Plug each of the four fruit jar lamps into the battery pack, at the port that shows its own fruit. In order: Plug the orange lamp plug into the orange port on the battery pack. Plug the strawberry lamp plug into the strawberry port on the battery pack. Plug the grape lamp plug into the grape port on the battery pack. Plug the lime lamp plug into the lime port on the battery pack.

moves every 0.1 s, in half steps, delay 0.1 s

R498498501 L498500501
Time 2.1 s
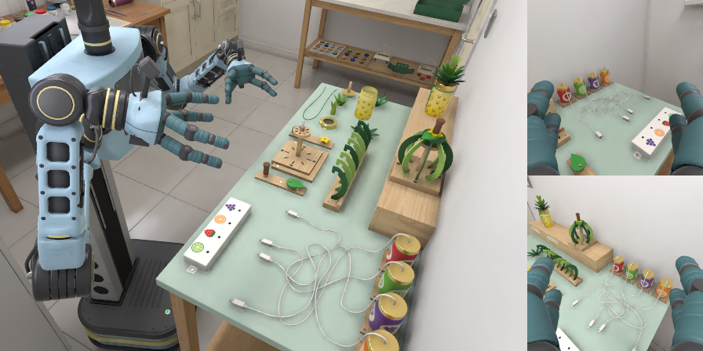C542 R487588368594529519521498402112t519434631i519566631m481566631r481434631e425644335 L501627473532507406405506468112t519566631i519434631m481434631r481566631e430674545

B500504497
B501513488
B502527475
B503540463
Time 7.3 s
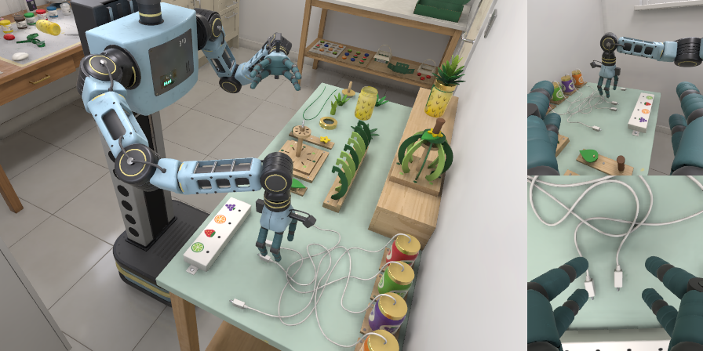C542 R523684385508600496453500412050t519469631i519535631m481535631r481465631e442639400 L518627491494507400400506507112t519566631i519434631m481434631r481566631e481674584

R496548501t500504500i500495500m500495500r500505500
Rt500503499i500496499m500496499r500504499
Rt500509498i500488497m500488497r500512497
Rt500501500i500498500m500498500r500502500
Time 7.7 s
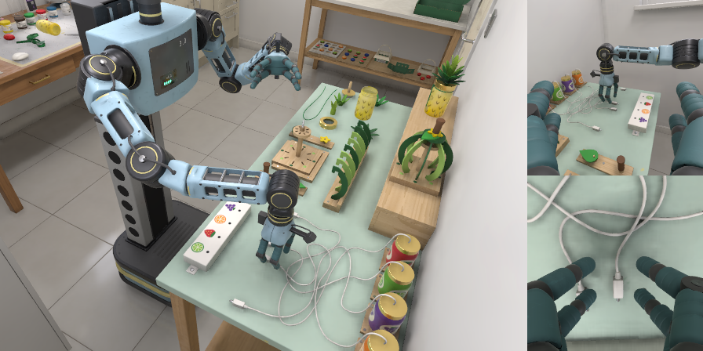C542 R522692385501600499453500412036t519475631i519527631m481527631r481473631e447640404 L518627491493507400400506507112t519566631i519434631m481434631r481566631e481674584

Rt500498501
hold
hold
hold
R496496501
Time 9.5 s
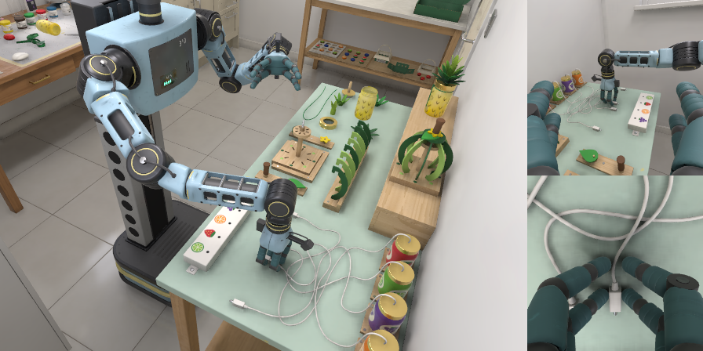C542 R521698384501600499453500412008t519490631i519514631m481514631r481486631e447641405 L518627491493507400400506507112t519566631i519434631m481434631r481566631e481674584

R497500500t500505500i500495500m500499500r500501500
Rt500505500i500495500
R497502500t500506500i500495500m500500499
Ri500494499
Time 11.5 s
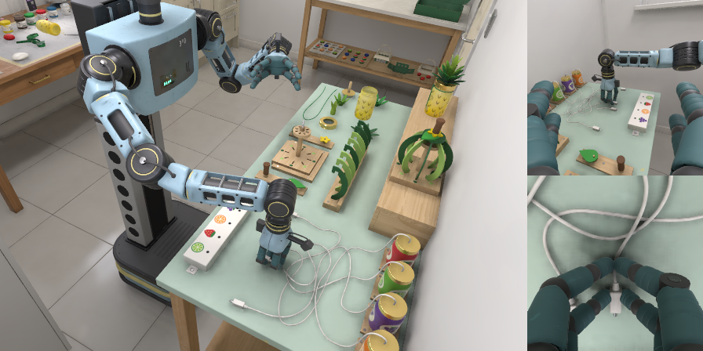C542 R521698384501600499453499412003t519489630i519508630m481511630r481490631e446642405 L518627491493507400400506507112t519566631i519434631m481434631r481566631e481674584

hold
hold
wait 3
R497478503496496484500
R494458503491492469500
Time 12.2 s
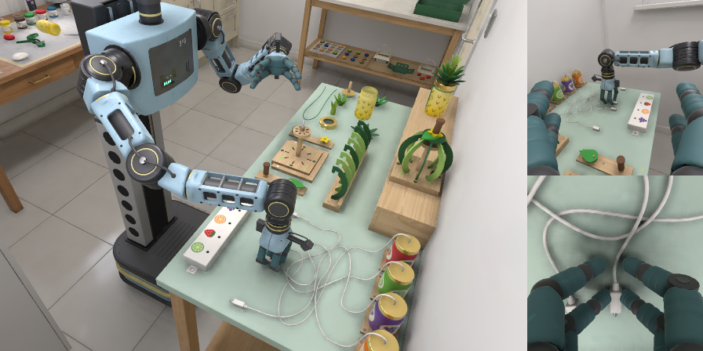C542 R521698384501600499453500412014t519485631i519515631m481511630r481490631e446642404 L518627491493507400400506507112t519566631i519434631m481434631r481566631e481674584

R490440504489490458500
R487432504487488453500e405520459
R486432509488488452500
R484434510488488452500
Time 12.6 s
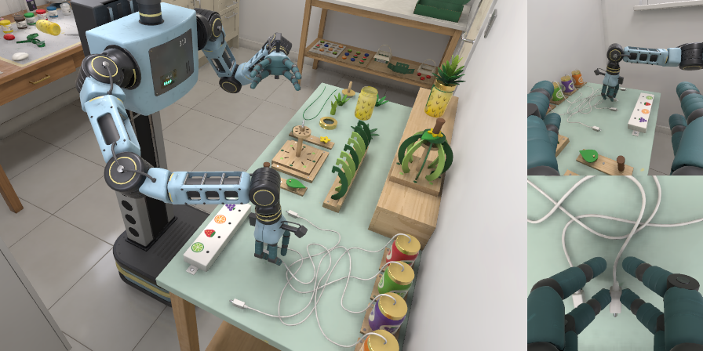C542 R521689384524597493458504409014t519485631i519515631m481511630r481490631e430645397 L518627491493507400400506507112t519566631i519434631m481434631r481566631e481674584

R480436514488488452500
R475438517487488453500
R468444524487488453500
R461452531487488453500
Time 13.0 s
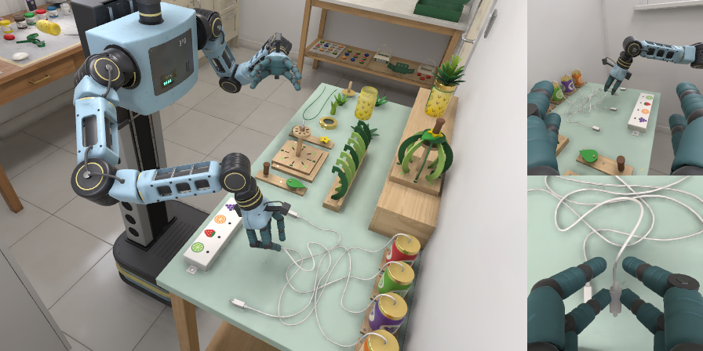C542 R518678386550586488466507406014t519485631i519515631m481511630r481490631e414645392 L518627491493507400400506507112t519566631i519434631m481434631r481566631e481674584

R455462537488488452500
R451470541488488452500
R449478543488488452500
R448484544487488453500
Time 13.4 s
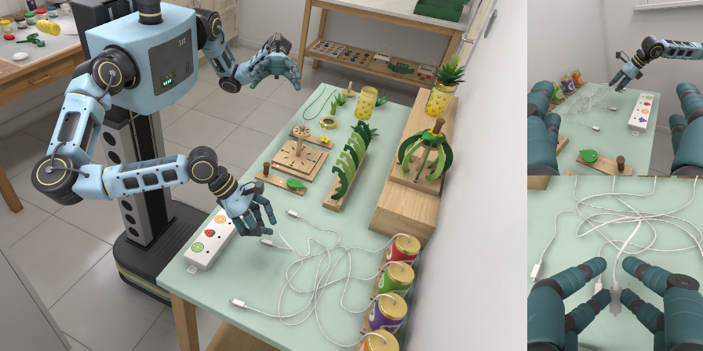C542 R512672391571569486473508404014t519485631i519515631m481511630r481490631e394639390 L518627491493507400400506507112t519566631i519434631m481434631r481566631e481674584

R451490544487488456500
R456496547489486460500e429458509
R461498551491484460500e428526538
R456502550491484460500e413602585
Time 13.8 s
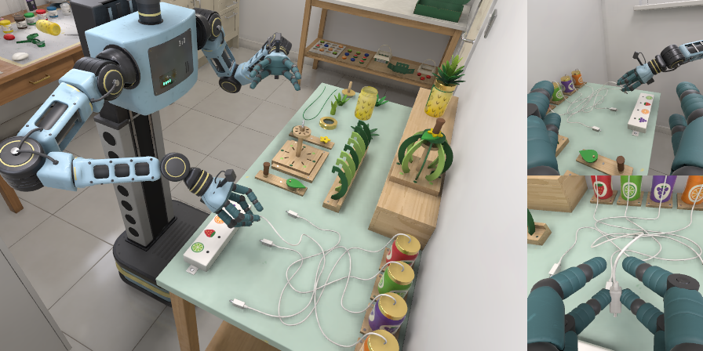C542 R505669398587548487482507402014t519485631i519515631m481511630r481490631e381632392 L518627491493507400400506507112t519566631i519434631m481434631r481566631e481674584

R446504540490488456500e400636626
R439510530486492455500e402628647
R439516527486494452500e419594642
R445524530484494451500
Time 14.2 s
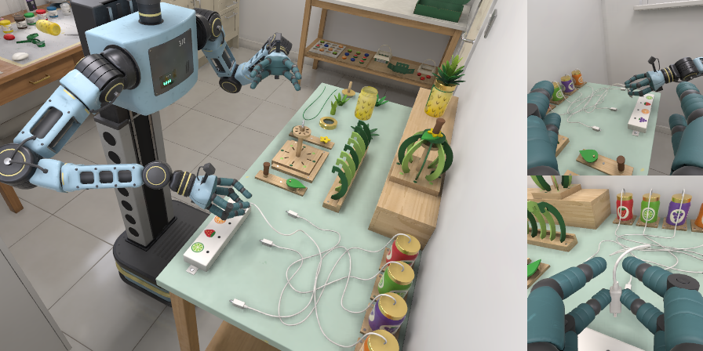C542 R497670406596526493492505400014t519485631i519515631m481511630r481490631e366652412 L518627491493507400400506507112t519566631i519434631m481434631r481566631e481674584

R455536528487494453500
R468548521490494462500
R479550513493494473500e499516524
R489534506e504508504
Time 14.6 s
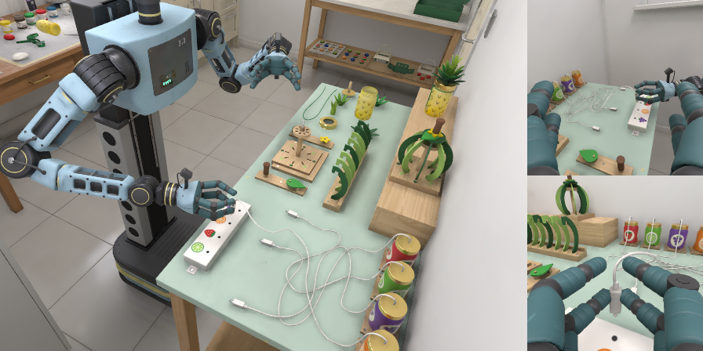C542 R490675410600501496496499400014t519484631i519515631m481511630r481490631e362658424 L518627491493507400400506507112t519566631i519434631m481434631r481566631e481674584

Re503502497
hold
hold
R499500501
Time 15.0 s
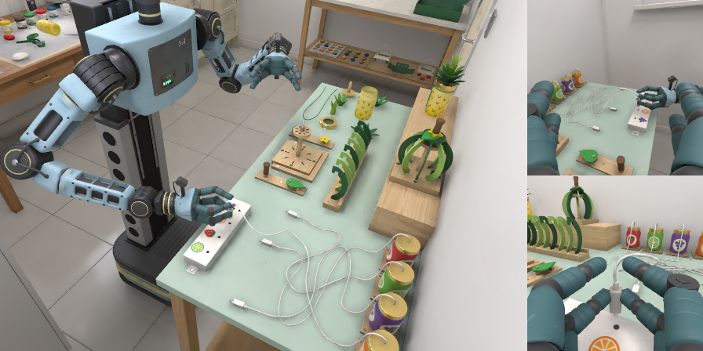C542 R490678411600497497497498400014t519485631i519515631m481511630r481490631e362658424 L518627491493507400400506507112t519566631i519434631m481434631r481566631e481674584

hold
R499508501
R499518499e506502494
R499522499e507502493
R499522499e508500491
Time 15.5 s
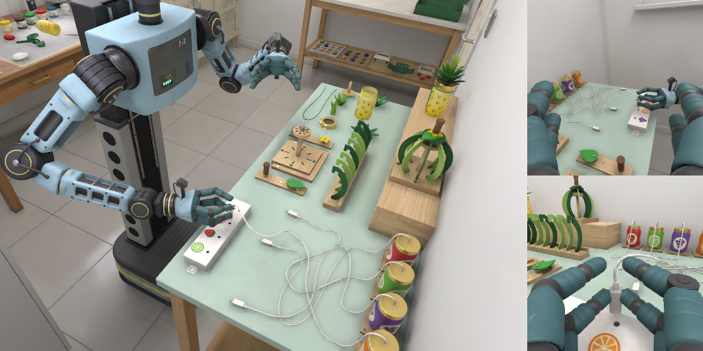C542 R490680411600497497497498400014t519485631i519515631m481511630r481490631e362658423 L518627491493507400400506507112t519566631i519434631m481434631r481566631e481674584

R499520501e507500493
R499520501e507500493
R499520501e507502493
R497524500e507502493
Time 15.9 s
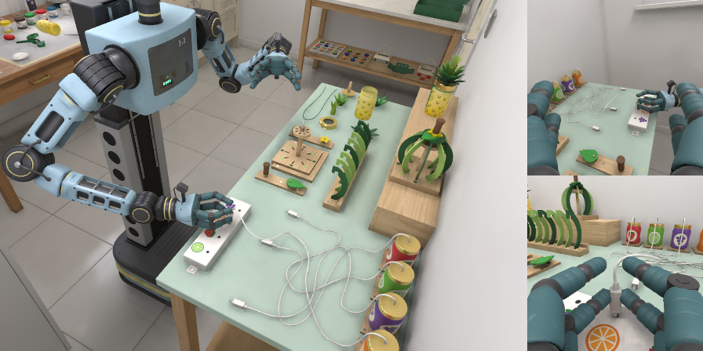C542 R490683411600496497497498400014t519485631i519515631m481511630r481490631e364658422 L518627491493507400400506507112t519566631i519434631m481434631r481566631e481674584

R499528501e507502493
R499530501e508502491
R501526501e508502491
R501524501e506500491
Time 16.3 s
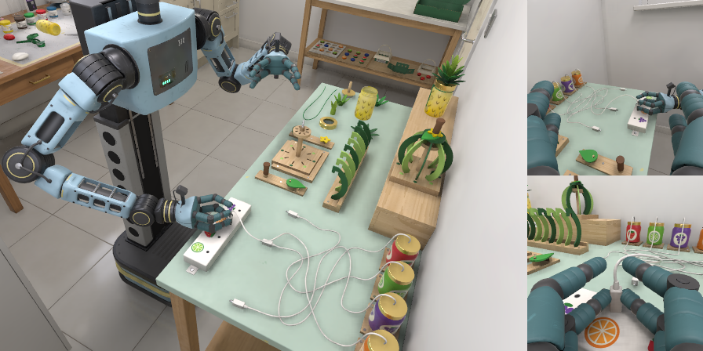C542 R489685411600495497497497400014t519485631i519515631m481512631r481490630e365658420 L518626491493507400400506507112t519566631i519434631m481434631r481566631e481674584

R501514501e501494490
R500500500501500504500e496486487
R500496500e496486487
hold
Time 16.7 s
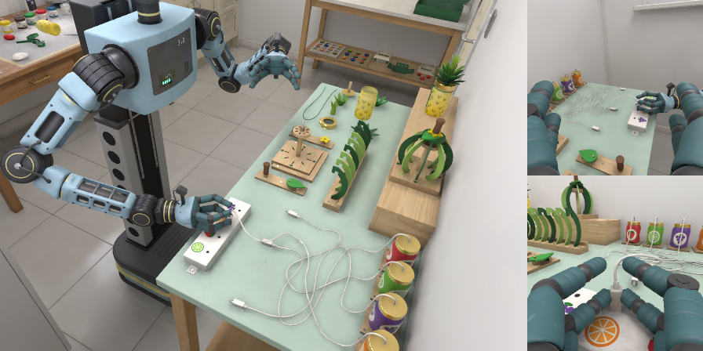C542 R489685411600496497497497400014t519485631i519515631m481511631r481490631e365657419 L518627491493507400400506507112t519566631i519434631m481434631r481566631e481674584

hold
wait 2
Rm500463474r500536474
R500500503m500493497r500507497e503498494
R500502503t500498500i500502500m500502500r500498500e503496492
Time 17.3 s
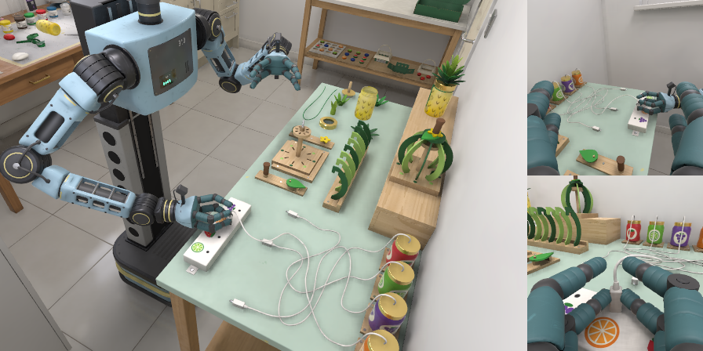C542 R489685410600497497497498400014t519485631i519515631m481512631r481489631e365656418 L518627491493507400400506507112t519566631i519434631m481434631r481566631e481674584

R497500503t500496500i500504500m500504500r500497500e501492490
R483490500500500503500i500505500m500503500r500496500e484478493
R469474500503500508500e467462499
R462454502504500518500m500503500r500495500e453448504
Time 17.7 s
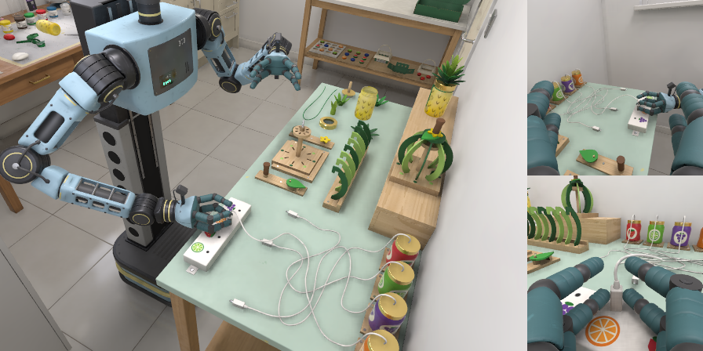C542 R488685410600497497497498400022t519481631i519519631m481516631r481486631e363653417 L519627490493507400400506507112t519566631i519434631m481434631r481566631e481674584

R466442503504500524500m500503500r500495500e451446510
R479452504504500521500m500503500e465462510
R489472503501500513500e482480507
Re493494504
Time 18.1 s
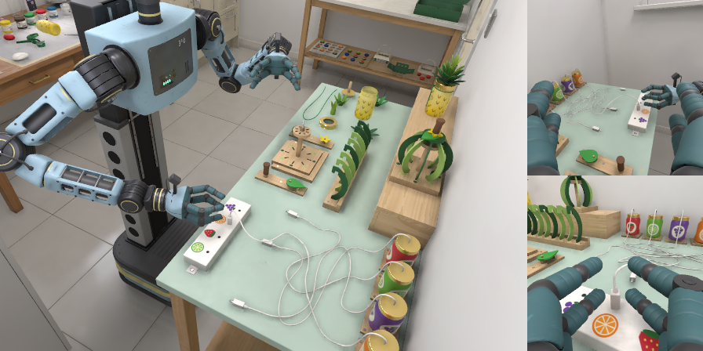C542 R483678411600509497497500400023t519481631i519520631m481519631r481481631e357647418 L518627491493507400400506507112t519566631i519434631m481434631r481566631e481674584

Rt500499500
hold
hold
R507472496503504514500t500496500i500504500m500504500r500496500
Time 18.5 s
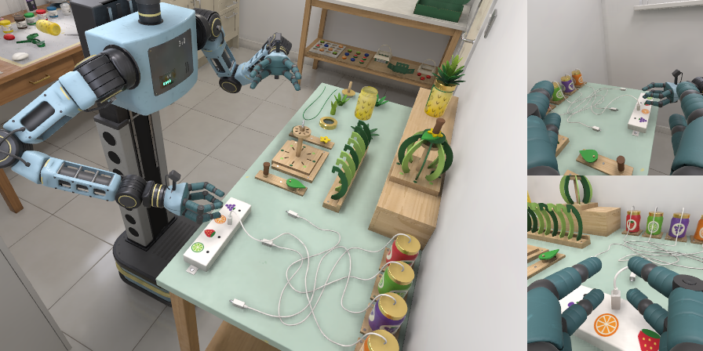C542 R483677411599511497497500400024t519480631i519520631m481520631r481480631e356646418 L518627490493507400400506507112t519566631i519434631m481434631r481566631e481674584

R517446489507506530500
R535428473509508542500m500504500
R552426462509508548500m500502500r500498500
R561434467509510548500
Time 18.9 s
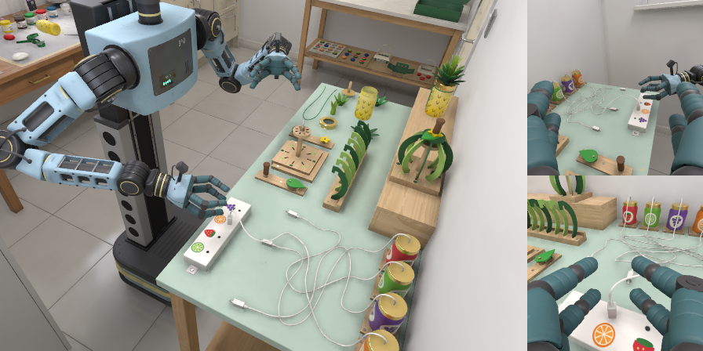C542 R487669408596526495494503400031t519476631i519523631m481523631r481477631e357649421 L518627491493507400400506507112t519566631i519434631m481434631r481566631e481674584

R559446483510510549500
R554462500510512549500
R548474505507512549500
R552486498507512549500e634462410
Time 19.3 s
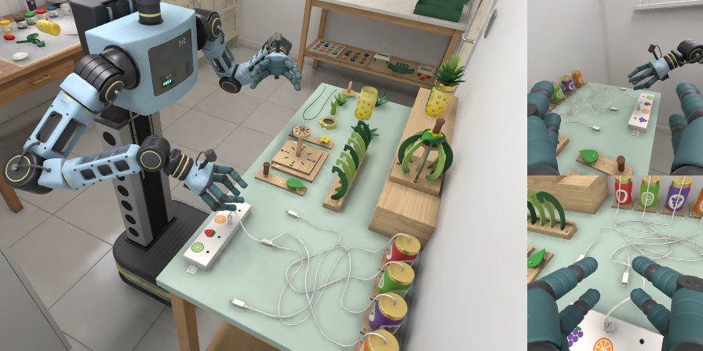C542 R497662405585552493488507401032t519476631i519524631m481524631r481476631e374654408 L518627490494507400400506507112t519566631i519434631m481434631r481566631e481674584

R562494486507512549500e648476433
R571500477509510548500e661494463
R578506476509508548500
R578514478509508548500
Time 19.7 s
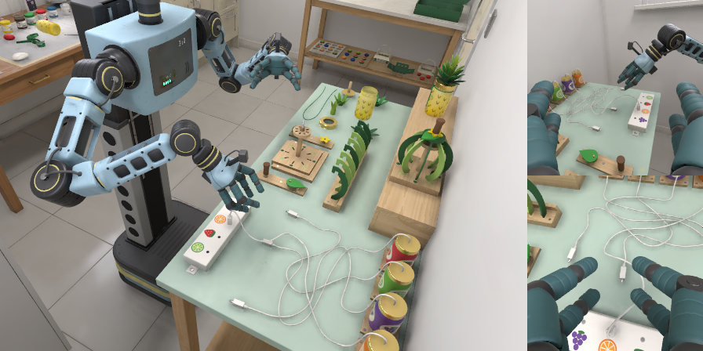C542 R507662403567574491479507402032t519476631i519524631m481524631r481476631e397650396 L518627490494507400400506507112t519566631i519434631m481434631r481566631e481674584

R575524481509508548500
R566538484509508548500
R555550487509508548500
R542562491507508547500
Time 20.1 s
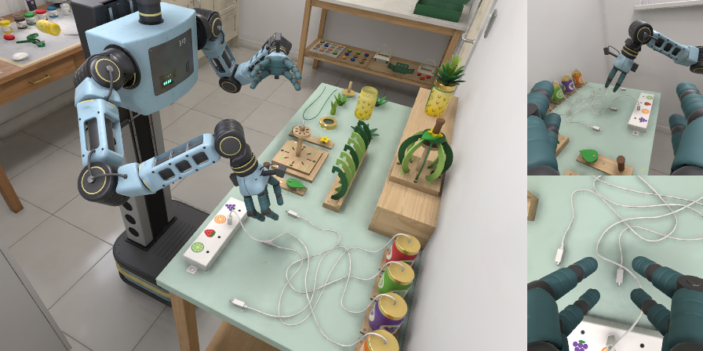C542 R519669399540591494472506404032t519476631i519524631m481524631r481476631e427649397 L518627491494507400400506507112t519566631i519434631m481434631r481566631e481674584

R530570493507510547500
R521578496507510547500
R514580497509510545500
R508578497507508538500
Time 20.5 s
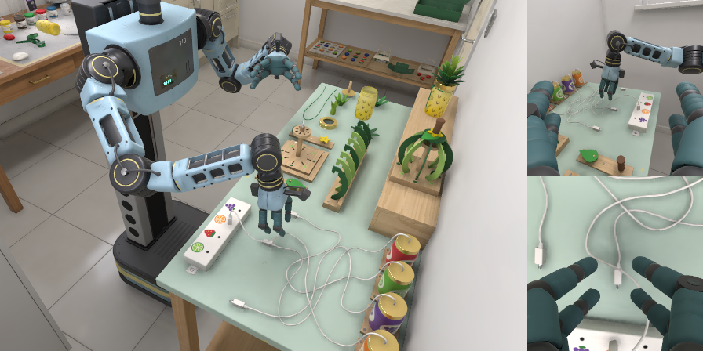C542 R523681398514599497466502406032t519476631i519524631m481524631r481476631e441646403 L518627491494507400400506507112t519566631i519434631m481434631r481566631e480674584

R503572500504506527500
R500550500503502514500
R497528500
hold
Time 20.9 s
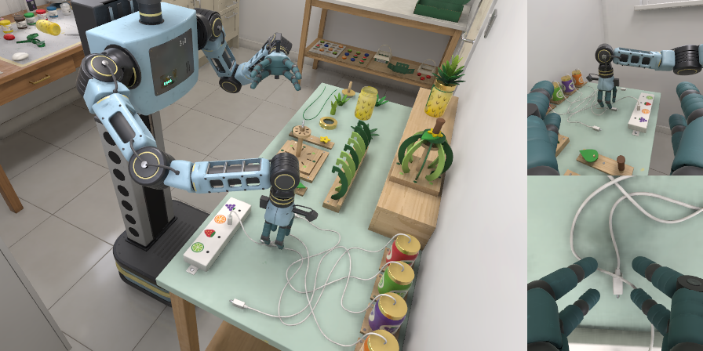C542 R524691398501600499464500407032t519476631i519524631m481524631r481476631e447645407 L518627491493507400400506507112t519566631i519434631m481434631r481566631e480674584

R497502500500500500500
hold
hold
hold
R477492511e484516496
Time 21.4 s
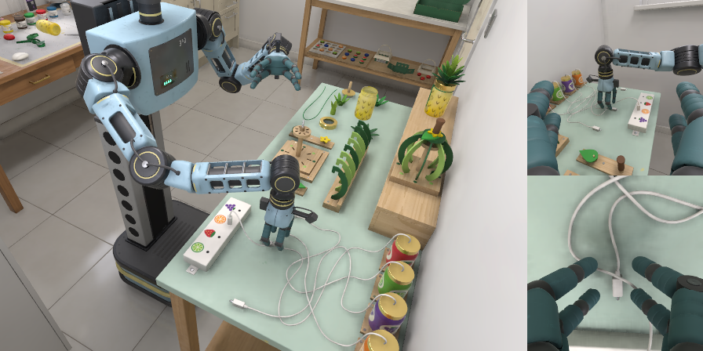C542 R524692398501600500464500407032t519476631i519524631m481524631r481476631e447645407 L518627491493507400400506507112t519566631i519434631m481434631r481566631e480674584

R458486523500498500500
R435488531
R425498533500498500500e432520466
R432516529e436516471
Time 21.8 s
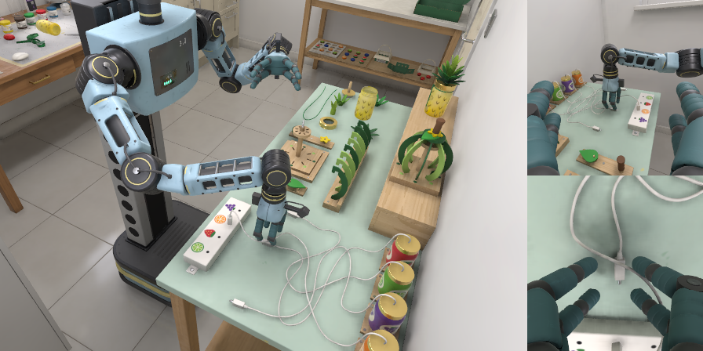C542 R517690401502600499465500406032t519476631i519524631m481524631r481476631e442648405 L518627491493507400400506507112t519566631i519434631m481434631r481566631e481674584

R448532521
R473540510
R497538500
R525528489
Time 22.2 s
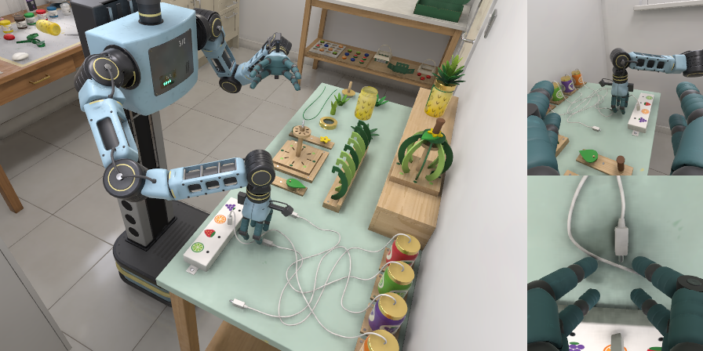C542 R510695404502600499465500406032t519476631i519524631m481524631r481476631e433651401 L518627491493507400400506507112t519566631i519434631m481434631r481566631e481674584

R545516480
R558506476
R561502476
R554498477
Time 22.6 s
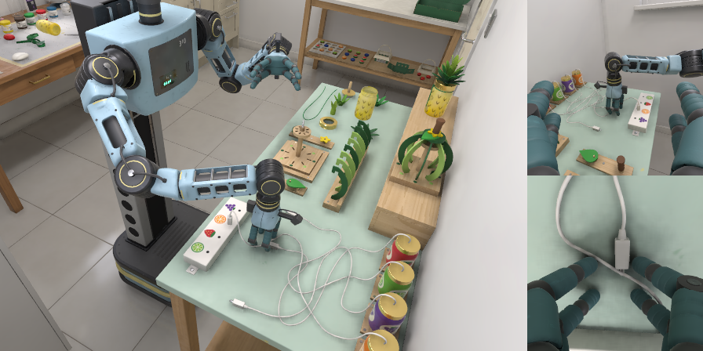C542 R517698401501600500465500406032t519476631i519524631m481524631r481476631e439650404 L518627491493507400400506507112t519566631i519434631m481434631r481566631e481674584

R542498480
R525498486
hold
hold
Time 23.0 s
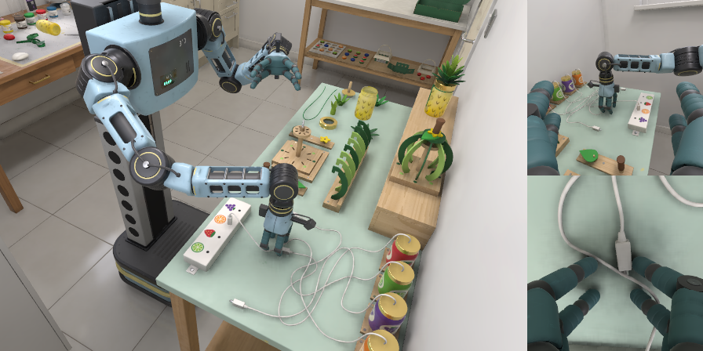C542 R524698398501600500465500406032t519476631i519524631m481524631r481476631e447646407 L518627491493507400400506507112t519566631i519434631m481434631r481566631e481674584

hold
Rm500501500
hold
hold
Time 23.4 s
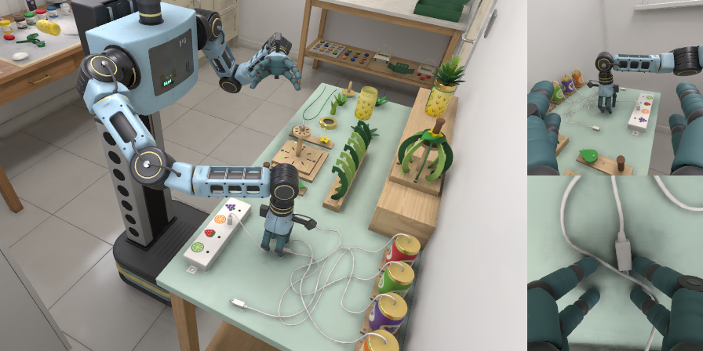C542 R524698397501600499465500406032t519476631i519524631m481524631r481476631e447645407 L518627491493507400400506507112t519566631i519434631m481434631r481566631e481674584

hold
hold
R479500504
R460500509m500502500
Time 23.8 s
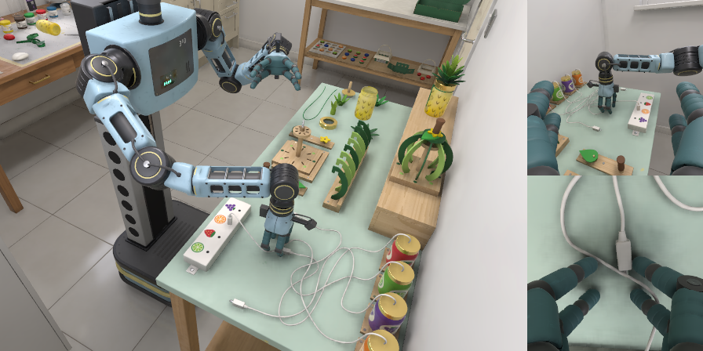C542 R523698398501600499465500406032t519476631i519524631m481524631r481476631e446646407 L518627491493507400400506507112t519566631i519434631m481434631r481566631e481674584

R443496514
R442490516m500501500
R456472513500498500500m500499500
R479454507501496501500e489496492
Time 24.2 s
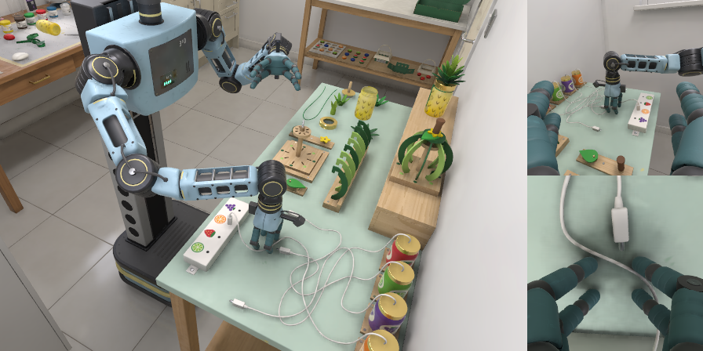C542 R516697399502600499465500406032t519476631i519524631m481525631r481476631e440648404 L518627491493507400400506507112t519566631i519434631m481434631r481566631e481674584

R514442494501492501500
R547444484501490501500
R575462473500486500500
R590484466500486500500
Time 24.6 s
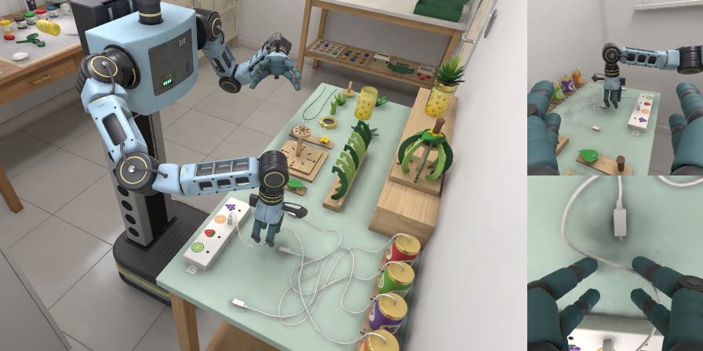C542 R520688398501600500470500405032t519476631i519524631m481524631r481476631e444644404 L518627491493507400400506507112t519566631i519434631m481434631r481566631e481674584

R590508466499486499500
R578522470499488499500
R554526480
R528520489
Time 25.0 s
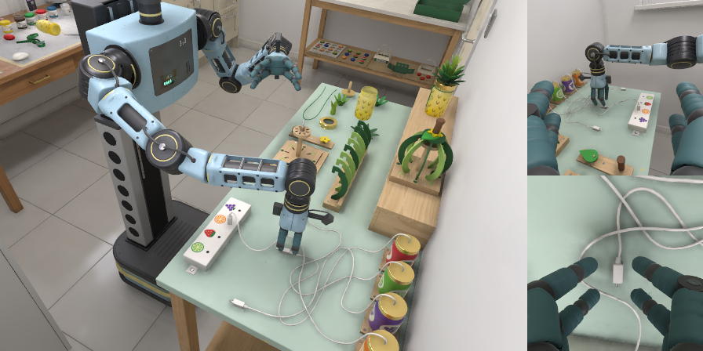C542 R534690393501600501477501403032t519476631i519524631m481524631r481476631e460633414 L519627491494507400400506507112t519566631i519434631m481434631r481566631e481674584

R511512494
hold
hold
hold
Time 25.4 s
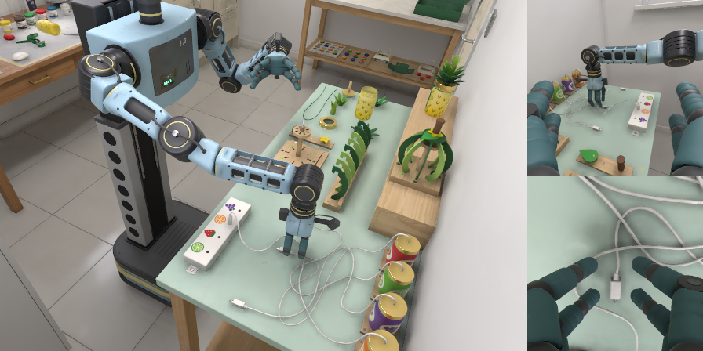C542 R536692392501600500477500403032t519476631i519524631m481524631r481476631e463631418 L518627491493507400400506507112t519566631i519434631m481434631r481566631e480674584

hold
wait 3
R493498501
hold
hold
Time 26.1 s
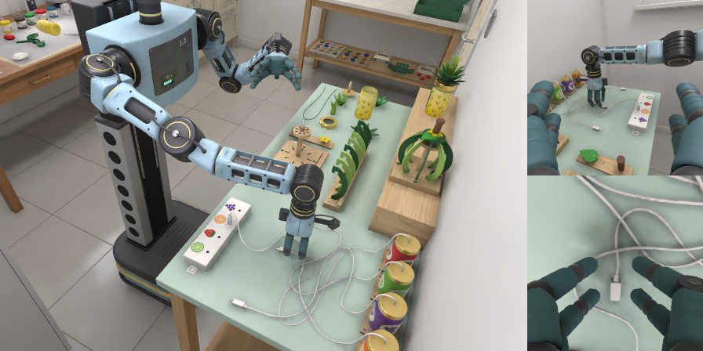C542 R536692392502600500477500403032t519476631i519524631m481524631r481476631e462632417 L518627491493507400400506507112t519566631i519434631m481434631r481566631e481674584

hold
hold
R480508500500506500500
R465516502500512500500
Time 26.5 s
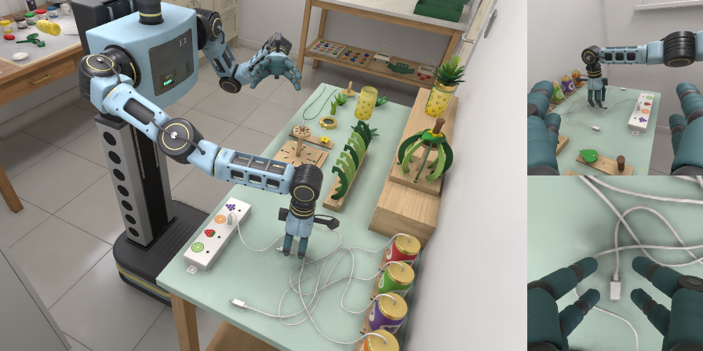C542 R535692392502600500476500403032t519476631i519524631m481524631r481476631e461632416 L519627491493507400400506507112t519566631i519434631m481434631r481566631e481674584

R460526500
R469530500
R490526501500502500500
R508516503
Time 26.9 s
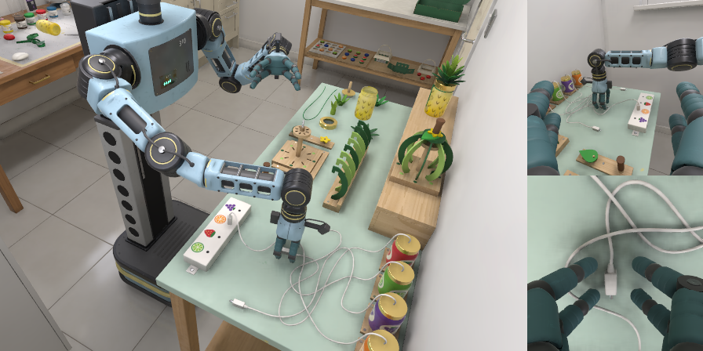C542 R530696391502600500472500404032t519476631i519524631m481524631r481476631e456638412 L518627491493507400400506507112t519566631i519434631m481434631r481566631e481674584

R523508500
R525502500
R518500499
R508500500
